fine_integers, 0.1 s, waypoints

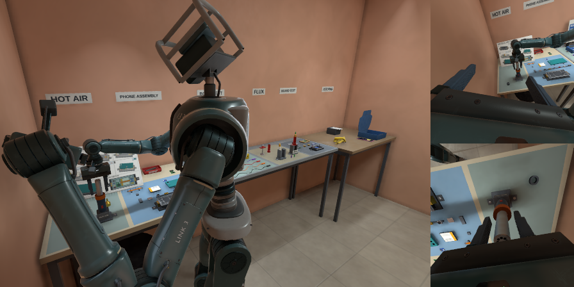R 521 -225 152, 1 0 -100, 87 49 0, 49. L 422 174 474, 44 -86 -25, -85 -31 -43, 110. Base. Camera 92 691 637, -11 -95 -29, -99 12 0
52072,-22542,15183,15811,27066,2,4926,42229,17434,47419,15827,-15580,16253,11000,0,0,0

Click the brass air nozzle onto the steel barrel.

52032,-22587,16098,8812,30130,-59,4926,42217,17464,47379,15828,-15580,16252,11000,51,-25,3
